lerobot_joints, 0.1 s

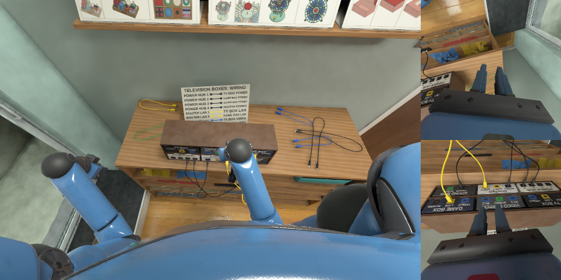R joints -19 -9 138 -9 -107 18, 403 -140 226, 39 -3 -92, 6 100 0, 21. L joints 30 2 125 8 -107 -62, 438 389 216, 35 5 -94, 54 81 25, 22. Torso joints 742. Base. Camera 98 -12 873, 52 -9 -85, -17 -99 0
{"right_j1.pos": -19.0, "right_j2.pos": -9.1, "right_j3.pos": 137.8, "right_j4.pos": -9.1, "right_j5.pos": -107.2, "right_j6.pos": 18.0, "right_grip.pos": 23, "left_j1.pos": 30.0, "left_j2.pos": 1.6, "left_j3.pos": 125.2, "left_j4.pos": 7.8, "left_j5.pos": -107.3, "left_j6.pos": -61.9, "left_grip.pos": 23, "t1.pos": 741.8, "forward.pos": 0.0, "left.pos": 0.0, "turn_left.pos": 0.0}

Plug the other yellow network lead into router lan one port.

{"right_j1.pos": -19.0, "right_j2.pos": -9.0, "right_j3.pos": 137.7, "right_j4.pos": -9.1, "right_j5.pos": -107.2, "right_j6.pos": 18.0, "right_grip.pos": 23, "left_j1.pos": 30.0, "left_j2.pos": 1.7, "left_j3.pos": 125.1, "left_j4.pos": 7.7, "left_j5.pos": -107.3, "left_j6.pos": -61.8, "left_grip.pos": 23, "t1.pos": 741.8, "forward.pos": 0.6, "left.pos": 0.5, "turn_left.pos": -0.1}
